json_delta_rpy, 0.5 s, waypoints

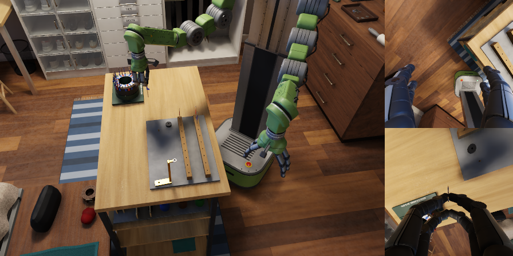R 559 -342 1016, 0 0 -100, 90 43 0, 0, tips 18 -6 145, 18 5 146, -18 5 145, -18 -5 145. L 654 346 1038, 0 0 -100, 0 -100 0, 126, tips 18 74 147, 18 -74 147, -18 -74 147, -18 74 147. Base. Camera 1329 492 1908, -55 -39 -74, -58 82 0

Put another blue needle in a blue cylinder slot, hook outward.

{"right": {"position": {"x": -20.0, "y": -98.2, "z": 11.4}, "rotation": {"roll": -0.3, "pitch": -0.2, "yaw": -57.9}, "thumb": {"thumb_x": 0.0, "thumb_y": 24.1, "thumb_z": -15.3}, "index": {"index_x": 0.0, "index_y": -35.5, "index_z": -25.3}, "middle": {"middle_x": 0.0, "middle_y": -34.3, "middle_z": -24.2}, "ring": {"ring_x": 0.0, "ring_y": 34.1, "ring_z": -25.1}}, "left": {"position": {"x": 0.1, "y": 0.1, "z": -0.1}}, "base": {"forward": -0.1, "left": -0.1, "turn_left": 0.0}}
